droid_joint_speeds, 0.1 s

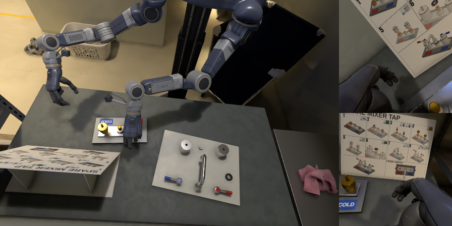R joints 76 57 -54 69 79 -77 -10, 513 -465 131, 4 46 -89, 100 -10 -1, 57, tips 15 10 125, 24 83 126, 6 83 125, -10 41 66, -22 39 60. L joints -30 64 -38 38 0 -79 67, 602 -149 76, 0 0 -100, -98 -21 0, 57, tips 15 -17 125, 24 -89 125, 6 -90 125, -10 -40 66, -21 -39 60. Torso joints 628. Base. Camera 884 13 828, -52 -2 -85, -23 96 12

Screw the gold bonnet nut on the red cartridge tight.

[-0.01, 0.00, -0.01, 0.01, -0.01, 0.01, 0.02, 0.41, 0.000, 0.000, 0.000, 0.000, 0.000, 0.000, 0.000, 0.000, 0.000, 0.000, 0.000, 0.000, 0.000, 0.000, 0.000, 0.03, -0.26, -0.04, 0.57, -0.08, -0.35, 0.12, 0.25, 0.013, 0.017, 0.006, 0.000, 0.000, 0.000, 0.000, 0.000, 0.000, 0.000, 0.000, 0.000, 0.000, 0.000, 0.000, 0.000, 0.000, 0.000, 0.00]
